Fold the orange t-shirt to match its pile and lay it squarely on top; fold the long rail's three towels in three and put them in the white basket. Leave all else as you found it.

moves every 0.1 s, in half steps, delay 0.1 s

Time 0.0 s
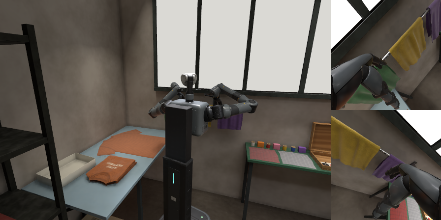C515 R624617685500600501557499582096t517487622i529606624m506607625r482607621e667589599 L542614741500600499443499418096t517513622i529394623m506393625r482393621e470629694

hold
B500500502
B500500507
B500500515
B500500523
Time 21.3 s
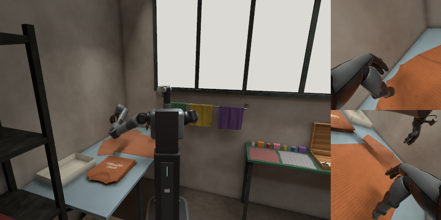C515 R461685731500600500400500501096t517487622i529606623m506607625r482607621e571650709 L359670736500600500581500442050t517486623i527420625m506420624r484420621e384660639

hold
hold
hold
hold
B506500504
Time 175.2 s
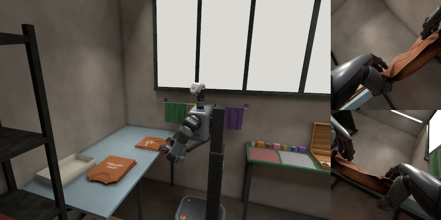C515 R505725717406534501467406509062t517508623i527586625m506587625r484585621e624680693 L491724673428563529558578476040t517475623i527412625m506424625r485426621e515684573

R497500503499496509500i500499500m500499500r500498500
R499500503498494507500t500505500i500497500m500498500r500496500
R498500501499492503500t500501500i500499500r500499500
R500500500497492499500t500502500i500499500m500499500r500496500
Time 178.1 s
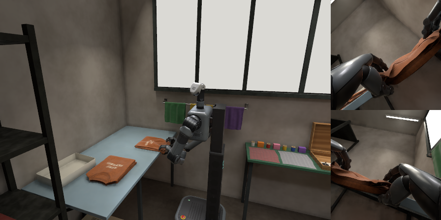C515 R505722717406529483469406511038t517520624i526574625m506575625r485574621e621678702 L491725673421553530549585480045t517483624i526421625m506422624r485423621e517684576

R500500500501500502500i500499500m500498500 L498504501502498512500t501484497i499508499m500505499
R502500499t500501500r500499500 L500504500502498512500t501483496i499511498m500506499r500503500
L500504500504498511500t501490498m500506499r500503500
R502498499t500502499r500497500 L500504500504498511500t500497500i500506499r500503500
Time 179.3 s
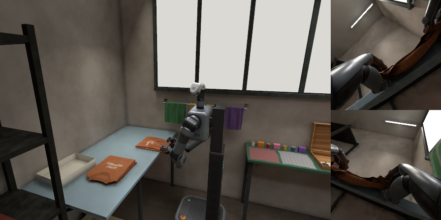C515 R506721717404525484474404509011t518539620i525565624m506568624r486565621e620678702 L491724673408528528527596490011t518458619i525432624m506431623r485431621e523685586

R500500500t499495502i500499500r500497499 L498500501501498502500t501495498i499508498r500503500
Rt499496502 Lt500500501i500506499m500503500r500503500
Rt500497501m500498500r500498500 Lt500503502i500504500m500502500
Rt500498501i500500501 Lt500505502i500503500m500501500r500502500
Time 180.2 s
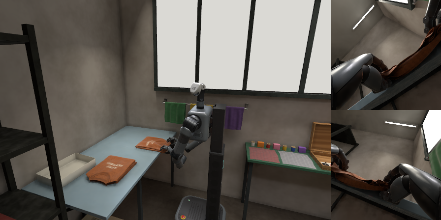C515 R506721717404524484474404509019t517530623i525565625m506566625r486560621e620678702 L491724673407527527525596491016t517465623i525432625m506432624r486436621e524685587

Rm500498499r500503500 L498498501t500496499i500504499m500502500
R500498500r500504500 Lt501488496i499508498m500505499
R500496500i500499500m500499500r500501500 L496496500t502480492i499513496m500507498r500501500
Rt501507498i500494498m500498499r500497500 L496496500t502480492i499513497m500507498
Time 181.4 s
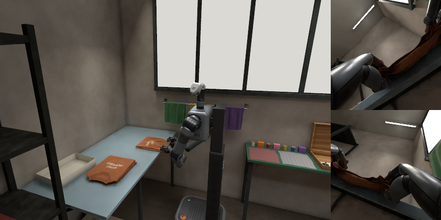C515 R506719717404524484474404509007t517539621i525561624m506563624r486559621e621678702 L491722673408527527526596491007t517458621i525435624m506436624r486439621e522685586

Ri499486495
Rm500492497
hold
Ri499485495 Lt503483493
Rt502519492
Rm500492497
Rr500498499 Li499513496
Lm500507498
hold
R500496500m500491497 L496496501499500498500e489496500
R500486500499500496500 L496486501499500496500
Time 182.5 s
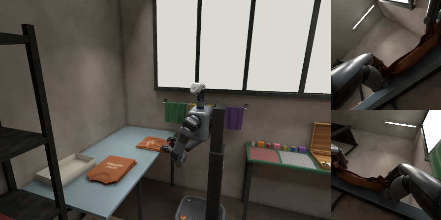C515 R506719717404524484474404509007t517539622i525561625m506563624r487557621e621678702 L491722673408527527526596491006t517458621i525435624m506436624r486439621e522685586

R498476501498500494500r500498500 L494472502498500494500r500501500
R498466501497500493500i499485494 L496462500497500493500i499514496
R498456501496500491500 L497452499497500493500
R497450499498502488500 L496446500496500489500
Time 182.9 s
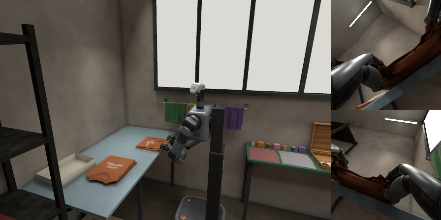C515 R506713717406528483470405511006t517539622i525560625m506562625r487556621e625675702 L490715673409532526531595489006t517458621i525435624m506436624r486439622e518684583

R490446497497502486500 L489444498495500487500m500507497r500501499
R481448495494500485500 L481446495495502487500t503482492
R476450492494500485500 L473448491495502487500e465482471
R472454489495502487500t503520492 L470452488495500487500r500501500
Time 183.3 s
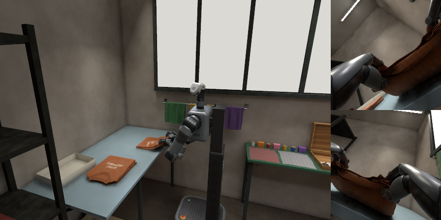C515 R503702716409538482459410514006t517538622i525560625m506562625r487556621e632670702 L487704673413543526540590485006t517458621i525436624m506436624r486440621e512682576

R470456488495502487500 L470454488495500487500
R471454485495502487500 L469454486495502487500
R471456481494502485500 L466454483494502485500
R470458477493504481500i499485495 L464456478493502481500
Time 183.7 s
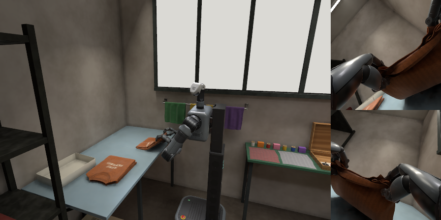C515 R496692713413547482450415519006t517538622i525560624m506562625r487556621e633670701 L480694670419553524550585481006t517458621i525436624m506436624r486440621e505678569

R468458474492504479500 L465460475493504481500e476476460
R471462470493504481500 L466462472493504481500e476474460
R471466470493504481500t503521491i499485494m500492497r500498500 L465464471493502481500e481474460
R473470470494504483500i499485494 L468470472494502483500
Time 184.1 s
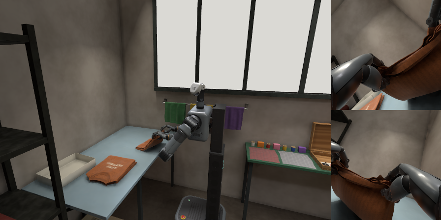C515 R490684706421558481439425525006t517538622i525560625m506561625r487556621e631674696 L473685664429566523561575474006t517458621i525436624m506436624r486440621e500673560

R479476472495502487500 L473476474495502487500
R483482479498502488500 L479482478496502491500
R488488485497502493500t503522491i499485494 L486488486497502493500
R495492493499500496500 L493494494
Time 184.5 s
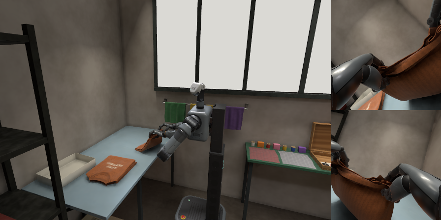C515 R486680701427565481432432529006t517538622i525559625m506561625r487555622e624680690 L467681659436574522568568471006t517459621i525436624m506436624r486440621e498668553

R499498498m500492497
hold
hold
hold
hold
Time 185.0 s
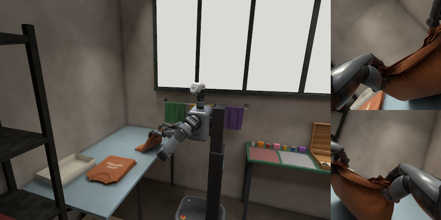C515 R485679700427566480432433529006t516537622i525559625m506561625r487555622e623681690 L467680659437574522568567470006t517459621i525436624m506436624r486440621e498668552

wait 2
R500494500 L500494500
R500484500e500486494 L500484500e498482501
R500472500e500470494 L500472500e498468501
R502462499e501460497 L501462497e500460500
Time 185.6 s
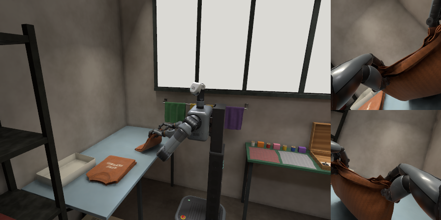C515 R485678701427566480432433529006t516537622i525559625m506561625r487555622e623680689 L467679659437574522568567470006t517459621i525436624m506436624r486440621e497666552

R502454499e501460502 L501454497e500458500
R500448500e499458503 L500446500e498458501
R500450500e499458503 L500450500e498458501
R500456500e500458500 L500458500e498458501
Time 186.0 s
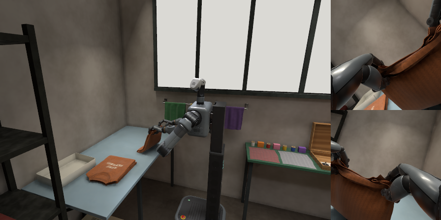C515 R485668700427566480432433529006t516537622i525559625m506561625r487555622e623671689 L467669658437574522568567470006t517459621i525436624m506436624r486440621e497657552

R500460500e502460499 L500460500e500460500
R502458499e500458500 L500458500e500460500
R502458499e500458500 L502458499e500460500
R501462502e500460500 L502462499e500460500
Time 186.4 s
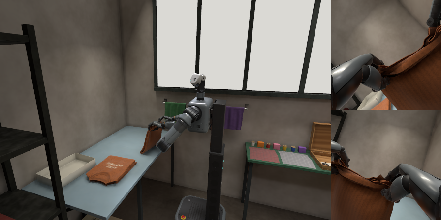C515 R485658700427566480432433529006t516537622i525559625m506561625r487555622e623662689 L467659659437574522568567470006t517459621i525436624m506436624r486440621e497648552

R500460500e500460500 L500460500e500460500
R500458500e500460500 L500460500e500460500
R500458500e500460500 L500460500e500460500
R500460500e501458502 L499460498e500460500
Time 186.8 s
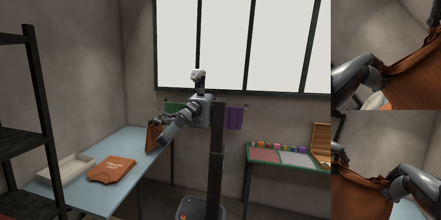C515 R485649701427566480432433529006t516537622i525559625m506561625r487555622e623653689 L467650659437574522568567470006t517459621i525436624m506436624r486440621e497639552

R502460499e503458501 L499460498e500460500
R502460499e502460499 L502460499e500460500
R500460500e500460500 L502460499e500460500
R500462500e500460500 L500460500e500460500
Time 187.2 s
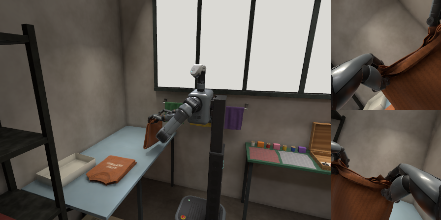C515 R485640700427566480432433529006t516537622i525559625m506561625r487555622e623644689 L467641658437574522568567470006t517459621i525436624m506436624r486440621e497630552

R500464500e502460499 L500464500e500460500
R500472500e503460497 L500472500e502462499
R500482500e502472499 L500482500e502474499
hold
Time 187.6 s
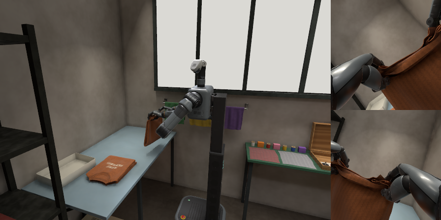C515 R485633701427566480432433529006t516537622i525559625m506561625r487555622e623635689 L467634659437574522568567470006t517459621i525436624m506436624r486440621e497621552

hold
hold
hold
hold
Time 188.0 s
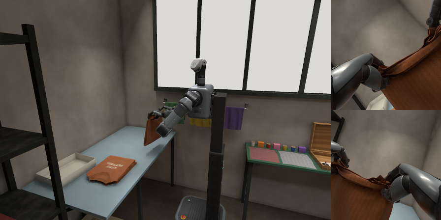C515 R485632701427566480432433529006t516537622i525559625m506561625r487555622e623633689 L467633659437574522568567470006t517459621i525436624m506436624r486440621e497620552

hold
B500500501
B500500504
B500500511
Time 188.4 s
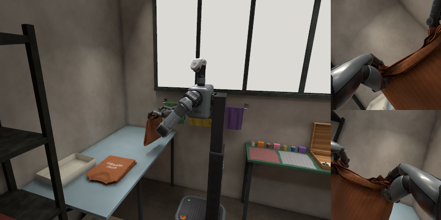C515 R485632700427566480432433529006t516537622i525559625m506561625r487555622e623633689 L467633658437574522568567470006t517459621i525436624m506436624r486440621e497620552

B500500519
B500500526
L500500496 B500500531
B500500537
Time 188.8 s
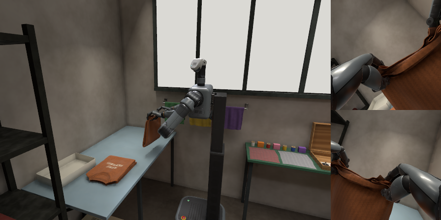C515 R480632694429566476430433525006t516537622i525559625m506561625r487555622e619633691 L464633651435574518570567474006t517459621i525436624m506436624r486440621e501620548

B500500543
R499500498 B500500548
B500500553
L499498498 B500500558
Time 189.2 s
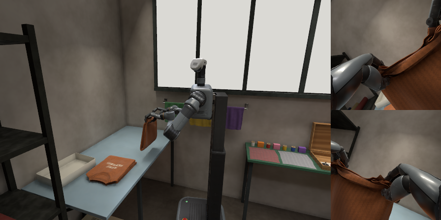C515 R470632679433566466427433515006t517537622i525559625m506561625r487555622e609634695 L461633634434574509573567484006t517459621i525436624m506436624r486440621e511620537

B500500563
B500500567
R502498499 B500500571
L502498499500498500500 B500500575
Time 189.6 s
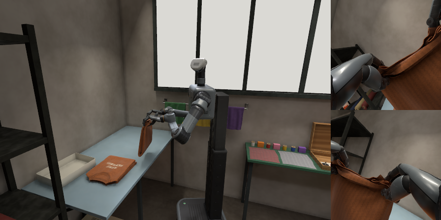C515 R460632655441566454426433500006t517537622i525559625m506561625r487555622e594634698 L460633609433574495574567499006t517459621i525436624m506436624r486440621e527620525

B500500579
L501500497 B500500580
B500500581
B500500584
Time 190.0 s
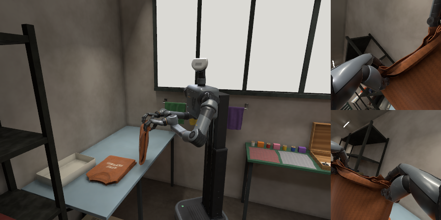C515 R455632625453566441428433483006t517537622i525559625m506561625r487555622e575634698 L466633580436574479572567517006t516459621i525436624m506436624r486440621e551620514

R502500499 B500500585
B500500584
B500500584
B500500582
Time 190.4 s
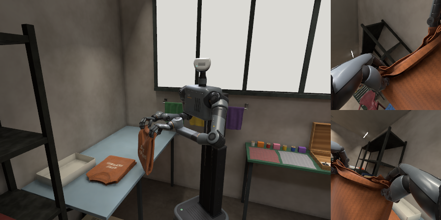C515 R458632591470566431435433465006t517537622i525559625m506560625r487554621e555634693 L479633550444574463566567535006t516459621i525436624m506436624r486440621e578620509

B500500580
B500500580
B500500578
B500500574
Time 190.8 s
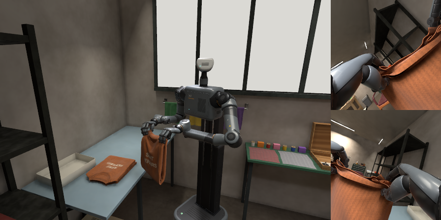C515 R468632561488566426445433450006t518537622i525559625m506560625r487554621e538634683 L499633527455574451555567550006t516458621i525436624m506436624r486440621e605620511

B500500570
B500500566
L499498503 B500500561
R499498503 B500500557
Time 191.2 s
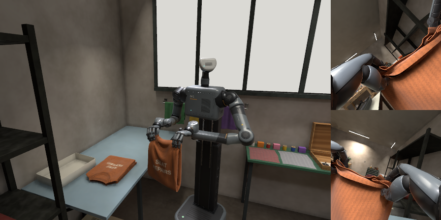C515 R485632535506566425458433438006t518537622i525559625m506560625r487554621e522634668 L522633509467574442542567562006t515458621i525437624m506436624r486440621e632620520

B500500552
B500500545
B500500540
B500500534
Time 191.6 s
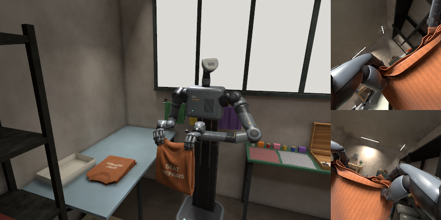C515 R496632523515566426467433433006t518537622i525559625m506560625r487554621e517634661 L537633502475574438533567566006t515458621i525437624m506436624r486440621e643620526

Lt504482492 B500500528
L498500501 B500500521
R498500501 B500500514
R497500503 B500500507
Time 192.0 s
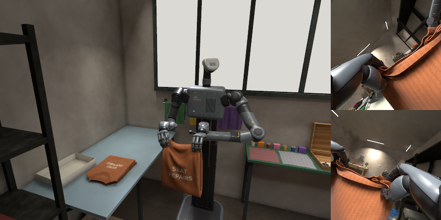C515 R504632516521566428472433431006t518537622i525559625m506560625r487554621e513634655 L546633499480574436528567569006t515458621i525437624m506436624r486440621e651620532

B501500502
L499498503 B506500500
B513500499
L499502496 B520500499
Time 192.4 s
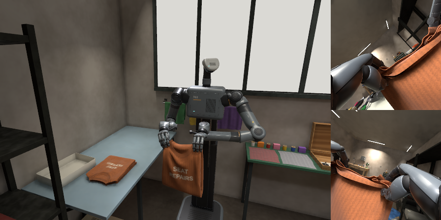C515 R504632515522566428473433431006t518537622i525559625m506560625r487554621e512633653 L547632498481574436527567569006t515458621i525437624m506436624r486440621e652620532

B526500499
B533500500
B539500500
B545500499
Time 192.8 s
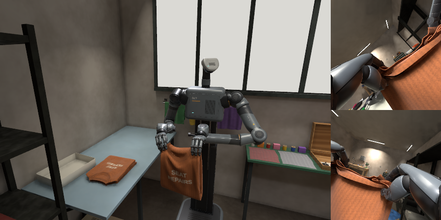C515 R500632503522566428473433431006t518537622i525559625m506560625r487554621e508633643 L542633485481574436527567569006t515458621i525437624m506436624r486440621e648620521

R499500496 B549500499
B555500500
B559500500
B563500499
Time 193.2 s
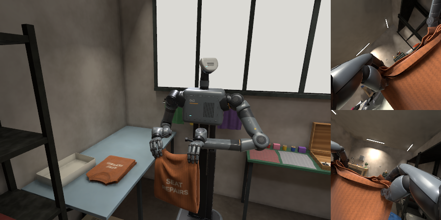C515 R492632481522566428472433431006t518537622i525559625m506560625r487554621e501633622 L535633464480574436528567569006t515458621i525437624m506436624r486440621e641620500

B566500499
L499500498500502500500 B568500499
B570500499
B570500499
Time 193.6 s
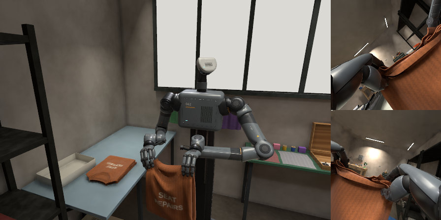C515 R482632453521566428472433431006t518537622i525559625m506560625r487554621e492633595 L525633436480574436528567569006t515458621i525437624m506436624r486440621e632620473

B571500500
B572500500
B569500500
B568500499
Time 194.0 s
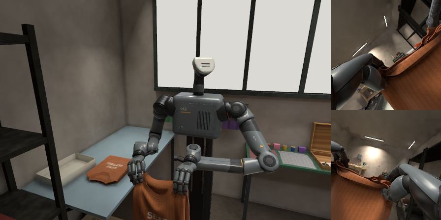C515 R472632423521566428472433431006t518537622i525559625m506560625r487554621e482633565 L514633406480574436529567569006t515458621i525437624m506436624r486440621e621620443

B565500499
B562500499
B558500499
B554500500
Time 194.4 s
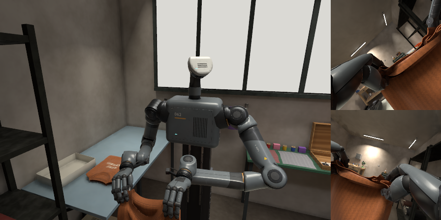C515 R462632396521566428472433431006t518537622i525559625m506560625r487554621e472633537 L505633379480574436529567569006t515458621i525437624m506436624r486440621e612620415

B550500500
B544500500
B538500500
B533500500
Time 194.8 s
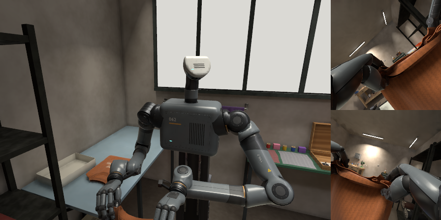C515 R455632376521566428472433431006t518537622i525559625m506560625r487554621e465633517 L497633358480574436529567569006t515458621i525437624m506436624r486440621e604620394

B526500500
B519500499
B513500499
hold
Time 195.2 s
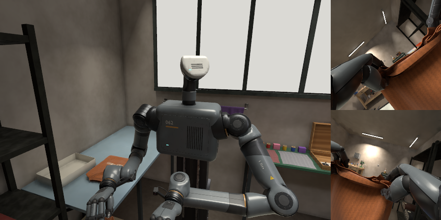C515 R451632366521566428472433431006t518537622i525559624m506560625r487554621e461633505 L494633348479574436529567569006t515458621i525437624m506436624r486440621e600620382

B501500498
B500500495
B502500489
B503500483
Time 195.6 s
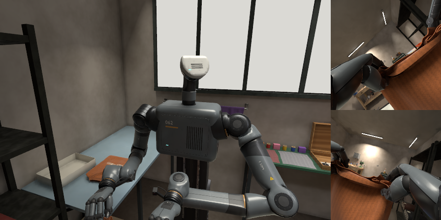C515 R451632367520566427471433431006t518537622i525559625m506560625r487554621e461633504 L493633349479574436529567568006t515458621i525437624m506436624r486440621e599620380

B503500477
R497502499 B504500472
B505500468
B506500464
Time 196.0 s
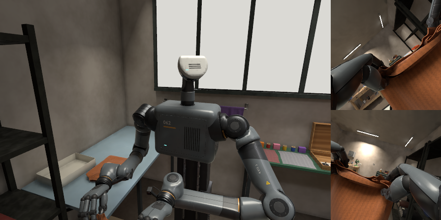C515 R442632371515566426466433434006t518537622i525559625m506560625r487554621e463633508 L483633350474574438534567566006t515458621i525437624m506436624r486440621e593620375

B506500459
L498500501 B507500454
R498500501 B508500451
B508500447
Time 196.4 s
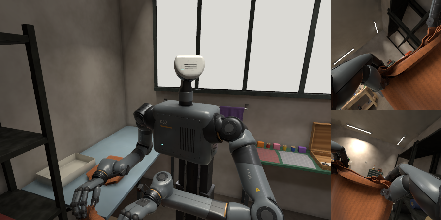C515 R430632381505566425458433439006t518537622i525559625m506560625r487554621e467633513 L467633355466574442543567561006t515459621i525437624m506436624r486440621e580620366

B509500442
B510499438
B510499434
R498500501 B510499432
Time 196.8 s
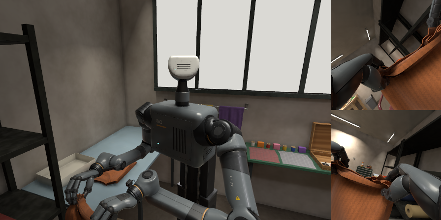C515 R414632398492566425448433447006t517538622i525559625m506560625r487554621e474633521 L446633365456574449553567552006t516459621i525437624m506436624r486440621e560620355

B511499429
B511499426
B512499423
B512499422
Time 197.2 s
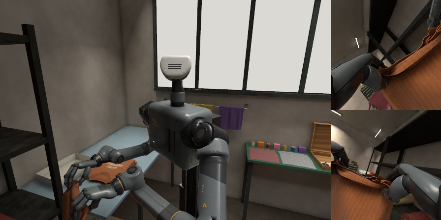C515 R400632421475566429437433460006t517538622i525559625m506561625r487555622e486633528 L424633382446574460563567539006t516459621i525437624m506436624r486440621e533620348

B513499419
B513499417
L499500503 B513499416
R501498502500502500500 B513499416
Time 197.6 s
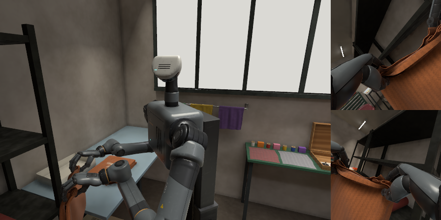C515 R390632450459566437429433477006t516538622i525559625m506561625r487555622e499633532 L404633406438574475571567523006t516459621i525437624m506436624r486440621e501620346

B513499415
Rm500492496 L502498499 B513499414
B513498414
R501500502 B513498415
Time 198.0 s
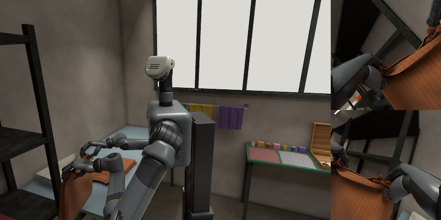C515 R388632483443566451426433496006t515538622i525559625m506561625r487555622e515633533 L390633437434574491574567503006t517459621i525437624m506436624r486440621e469620354

B513498416
B513498417
B513498417
B512498421
